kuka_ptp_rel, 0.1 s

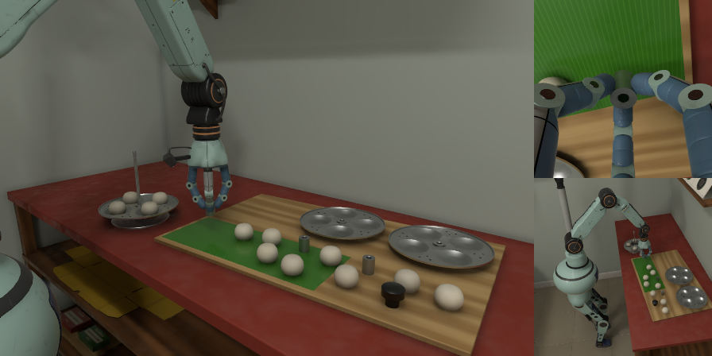R joints -10 37 105 -2 34 -37, 480 82 76, 0 0 -100, 66 75 0, 17, tips 0 -16 146, 14 8 146, -14 8 147. Torso joints 312. Base. Camera -65 -572 362, 72 64 -26, 66 -75 -1

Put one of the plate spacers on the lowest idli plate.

PTP_REL {A1 -1.98, A2 -1.43, A3 -0.26, A4 -0.10, A5 1.87, A6 0.47}
GRIP(2.1)
SET_index({index_x -1.6, index_y 0.0, index_z -0.6})
SET_middle({middle_x -0.3, middle_y -1.1, middle_z -0.3})
